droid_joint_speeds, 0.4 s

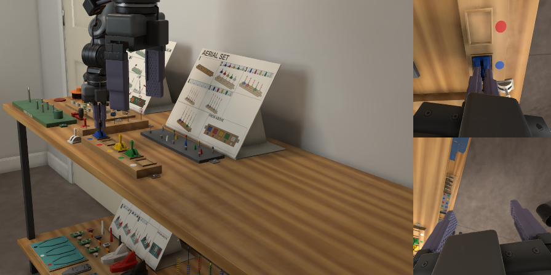R joints 16 0 -3 86 2 -101 1, 523 -225 1100, 0 0 -100, 0 -100 0, 94. L joints 15 58 -114 88 7 -29 54, 25 379 847, 0 0 -100, -71 -70 0, 7. Torso joints 743. Base. Camera 928 -904 1268, -38 88 -29, 92 40 2

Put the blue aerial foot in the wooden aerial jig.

[0.00, 0.00, 0.00, 0.00, 0.00, 0.00, 0.00, 0.00, 0.00, 0.00, 0.00, -0.01, 0.00, 0.01, 0.00, 0.68, 0.000, 0.000, 0.000, 0.000]
